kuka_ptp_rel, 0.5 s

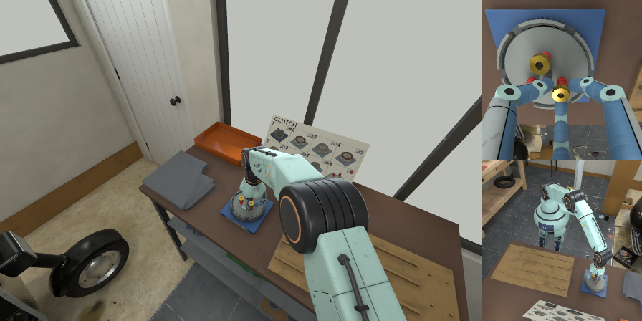R joints -47 61 61 -3 55 168, 446 481 84, 0 1 -100, -50 -87 -1, 24, tips 0 -20 147, 16 10 146, -18 9 147. Torso joints 321. Base. Camera 36 256 776, 59 40 -70, 56 -83 0

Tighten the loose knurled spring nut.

PTP_REL {A1 0.02, A2 -0.10, A3 -0.15, A4 0.11, A5 0.36, A6 -11.53}
GRIP(31.3)
SET_thumb({thumb_x 0.0, thumb_y -1.0, thumb_z 0.9})
SET_index({index_x 1.8, index_y 0.4, index_z 1.0})
SET_middle({middle_x -0.9, middle_y 1.6, middle_z 0.6})
